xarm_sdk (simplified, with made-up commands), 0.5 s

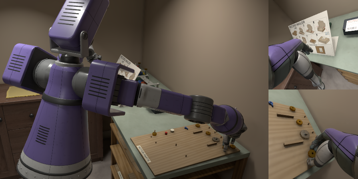R 462 -606 26, 0 0 -100, 100 1 0, 30, tips 15 25 125, 24 69 125, 6 69 125, -10 40 66. L 496 175 245, 0 0 -100, -100 0 0, 96, tips 15 12 123, 21 -106 124, 4 -106 125, -13 -107 122. Base. Camera -591 -551 725, 84 38 -39, 43 -90 4
right.set_servo_cartesian([462.0, -605.6, 25.8, -180.0, 0.1, 90.4])
right.set_gripper_position(263)
right.move_thumb(15.2, 24.6, 124.5)
right.move_index(23.6, 69.1, 125.3)
right.move_middle(6.4, 69.3, 125.2)
right.move_ring(-9.9, 40.2, 66.4)
left.set_servo_cartesian([495.9, 174.9, 245.1, 180.0, 0.0, -90.0])
left.set_gripper_position(850)
left.move_thumb(15.0, 12.0, 123.1)
left.move_index(21.1, -105.7, 124.2)
left.move_middle(4.0, -106.2, 125.3)
left.move_ring(-12.5, -106.9, 121.5)
base.move(0.0, 0.0, 0.0)

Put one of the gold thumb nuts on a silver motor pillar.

right.set_servo_cartesian([461.6, -605.9, 25.4, -180.1, 0.2, 90.4])
right.set_gripper_position(142)
right.move_thumb(15.3, 32.5, 124.6)
right.move_index(23.7, 62.2, 125.3)
right.move_middle(6.4, 62.0, 125.3)
right.move_ring(-9.9, 40.2, 66.6)
left.set_servo_cartesian([495.6, 175.1, 245.3, 180.0, 0.0, -90.0])
